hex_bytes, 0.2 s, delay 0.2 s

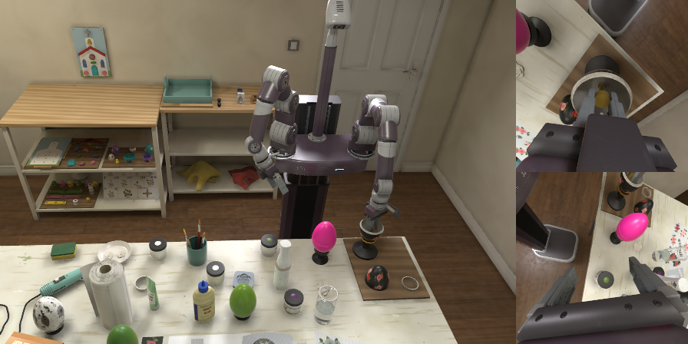R 143 1116 1404, 52 84 -15, 37 -38 -85, 94. L 549 1247 1322, 0 100 0, 82 0 57, 26. Base. Camera 1407, 3 59 80, 100 -5 0

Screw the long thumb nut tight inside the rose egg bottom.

7FE8068038008008000007F48057FF800800800984800800800
